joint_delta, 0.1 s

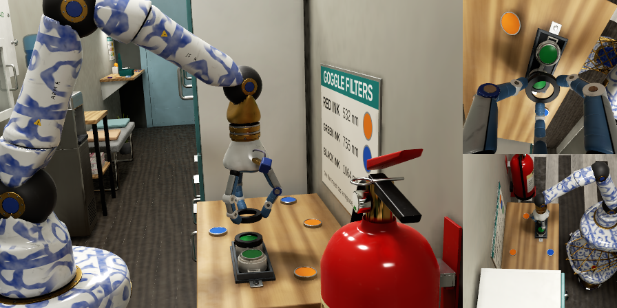R joints 21 16 19 109 -7 56 -151, 470 -33 106, 0 0 -100, -88 47 0, 51, tips 0 -30 146, 33 19 146, -28 17 146. Torso joints 515. Camera 136 -942 461, 31 92 -24, 94 -33 -5

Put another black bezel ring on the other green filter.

R538492509512495496365485t500511496i484492495m515491495
